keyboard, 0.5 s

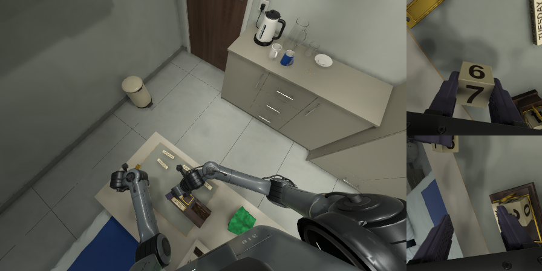R -154 815 -3, -59 77 -26, 59 62 52, 65. L -346 873 43, 10 99 -3, 94 -9 32, 44. Base. Camera 989, 0 93 36, 100 0 0

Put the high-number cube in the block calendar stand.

R> a15 r24 w6 k16 e9 j22 L> d54 r37 s25 i6 e32 x8
